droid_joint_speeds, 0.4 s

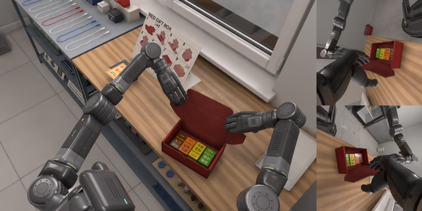R joints 105 17 -81 27 129 -98 -122, 643 -144 242, 36 30 -88, -65 76 0, 65, tips 15 7 125, 21 87 126, 4 87 125, -12 88 121, -27 89 109. L joints 99 17 -54 29 105 -103 -117, 641 150 242, 36 -30 -88, 64 77 0, 65, tips 15 -7 124, 21 -86 126, 4 -86 125, -13 -87 122, -28 -90 109. Torso joints 230. Base. Camera -8 -229 1115, 51 37 -78, 58 -81 -1

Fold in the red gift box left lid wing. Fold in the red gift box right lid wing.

[-0.23, 0.08, 0.05, 0.23, -0.08, 0.22, -0.03, 0.35, 0.000, 0.003, 0.000, 0.000, -0.006, 0.000, 0.000, -0.008, 0.000, 0.000, -0.007, 0.000, 0.000, -0.005, 0.000, -0.27, 0.06, 0.03, 0.22, -0.05, 0.17, -0.02, 0.35, 0.000, -0.007, 0.000, 0.000, 0.000, 0.000, 0.000, 0.004, 0.000, 0.000, 0.004, 0.000, 0.000, 0.008, 0.000, 0.000, 0.000, 0.000, 0.000]
